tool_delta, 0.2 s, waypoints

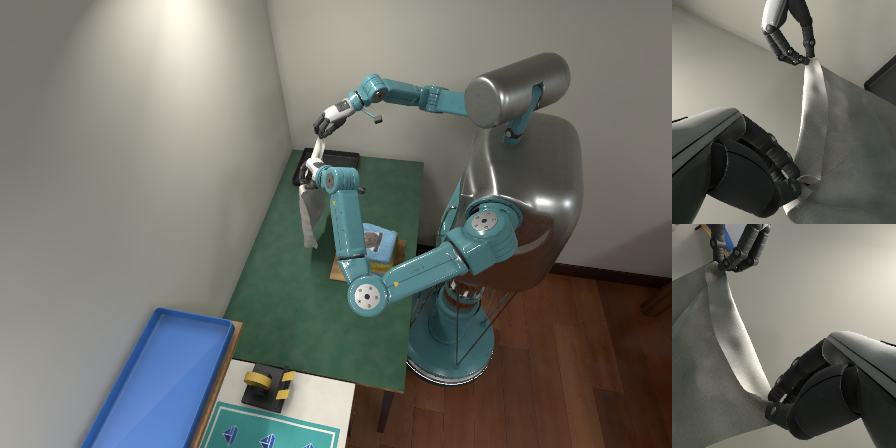R -84 784 1003, -52 86 2, -75 -44 -50, 0, tips 16 42 123, 21 56 125, 4 55 124. L -126 783 772, -47 87 16, 28 32 -91, 0, tips 15 -42 122, 21 -56 125, 4 -55 124. Base. Camera 1195, -4 78 62, 100 5 0

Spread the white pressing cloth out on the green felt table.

R502502499500500500500t500511496i499492497m500498499 L499502499500500500500t502491497i499507498m500503499 B485539514
